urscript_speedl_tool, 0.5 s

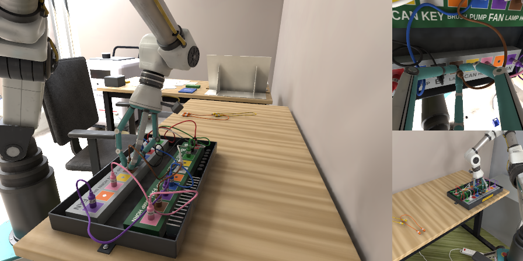R -159 296 522, -24 94 -26, -65 -35 -67, 7, tips 0 -8 196, 9 5 198, -8 9 198. Base. Camera 346, 1 36 93, 100 -2 0

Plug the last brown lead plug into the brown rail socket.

speedl(in_tool([0.002, 0.007, -0.018, 0.00, 0.00, 0.00]), a=5)
rq_move(236)
set_thumb([0.000, -0.041, 0.013])
set_index([0.050, 0.029, 0.020])
set_middle([-0.050, 0.030, 0.022])
set_base([0.000, 0.000, 0.000])
